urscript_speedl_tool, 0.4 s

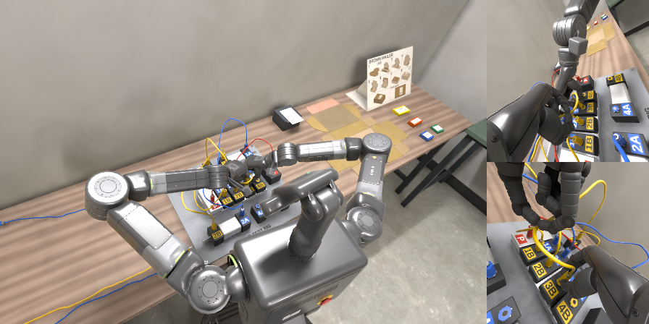R 113 955 715, -13 98 -12, -88 -6 47, 7, tips 14 35 124, 24 55 125, 6 58 126, -10 43 56, -22 42 51. L 69 873 641, 10 98 16, -50 19 -85, 0, tips 18 -39 107, 19 -53 109, 6 -45 63, -10 -43 56, -22 -42 51. Base. Camera 1863, 7 76 64, 100 -10 0

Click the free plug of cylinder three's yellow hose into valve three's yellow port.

speedl(in_tool([0.003, 0.003, -0.018, 0.00, 0.00, 0.00]), a=5) # right
rq_move(255) # right
set_thumb([0.000, -0.009, 0.005]) # right
set_index([0.001, 0.004, 0.002]) # right
set_middle([0.000, 0.000, 0.000]) # right
set_ring([0.000, 0.000, 0.000]) # right
set_little([0.000, 0.000, 0.000]) # right
speedl(in_tool([-0.001, -0.001, 0.001, 0.00, 0.00, 0.00]), a=5) # left
rq_move(255) # left
set_thumb([0.000, 0.000, 0.000]) # left
set_index([0.000, 0.000, 0.000]) # left
set_middle([0.000, 0.000, 0.000]) # left
set_ring([0.000, 0.000, 0.000]) # left
set_little([0.000, 0.000, 0.000]) # left
set_base([0.000, 0.000, 0.000])
